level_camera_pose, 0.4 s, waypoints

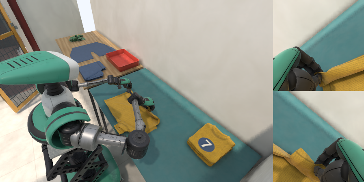R 66 812 726, 9 99 6, 84 -11 53, 0, tips 14 47 120, 17 60 126, 3 56 124, -12 52 121, -27 54 109. L -85 861 1013, 24 96 16, -80 29 -53, 0, tips 13 -51 119, 19 -60 126, 3 -53 124, -12 -50 121, -28 -52 109. Base. Camera 1717, -1 66 75, 100 2 0
R517703431509599506584489553000t500500500i500500500m500500500r500500500l500500500 L479715503524596516420529447000t500500500i500500500m500500500r500500500l500500500 B500500500

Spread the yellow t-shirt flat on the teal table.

R509705426509599506584489553000t505523487i503478491m501493497r500501500 L475716501532592521422538450000t506479488i501523490m501507496 B500499500
